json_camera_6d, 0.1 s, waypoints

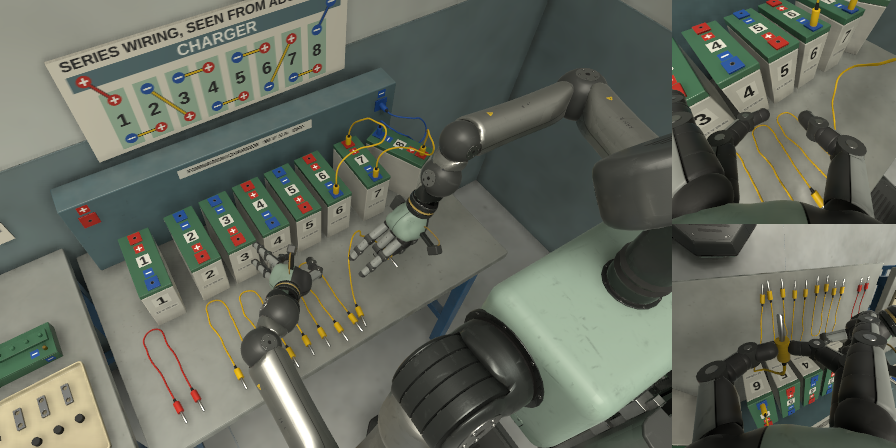R 109 70 1067, -38 68 62, -75 16 -64, 9, tips 0 -15 128, 23 87 142, 0 11 130, -23 78 144. L -89 85 1154, 9 -39 92, 98 18 -2, 33, tips 0 26 145, 23 -103 129, 0 -25 146, -23 -101 130. Base. Camera 1918, 2 -57 -82
{"right": {"position": [0.109, 0.070, 1.067], "rotation": [0.538, 0.713, -0.450, -0.750, 0.161, -0.642], "gripper": 0.009, "thumb": [0.000, -0.015, 0.128], "index": [0.023, 0.087, 0.142], "middle": [0.000, 0.011, 0.130], "ring": [-0.023, 0.078, 0.144]}, "left": {"position": [-0.089, 0.085, 1.154], "rotation": [0.160, -0.903, -0.398, 0.983, 0.183, -0.019], "gripper": 0.033, "thumb": [0.000, 0.026, 0.145], "index": [0.023, -0.103, 0.129], "middle": [0.000, -0.025, 0.146], "ring": [-0.023, -0.101, 0.130]}, "base": [0.000, 0.000, 0.000]}

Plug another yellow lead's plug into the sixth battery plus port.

{"right": {"position": [0.111, 0.058, 1.042], "rotation": [0.531, 0.714, -0.456, -0.742, 0.131, -0.658], "gripper": 0.000, "thumb": [0.000, -0.007, 0.123], "index": [0.023, 0.089, 0.140], "middle": [0.000, -0.003, 0.123], "ring": [-0.023, 0.078, 0.144]}, "left": {"position": [-0.068, 0.106, 1.163], "rotation": [0.142, -0.913, -0.384, 0.989, 0.150, 0.008], "gripper": 0.033, "thumb": [0.000, 0.026, 0.145], "index": [0.023, -0.102, 0.129], "middle": [0.000, -0.024, 0.146], "ring": [-0.023, -0.102, 0.130]}, "base": [0.000, 0.000, 0.000]}
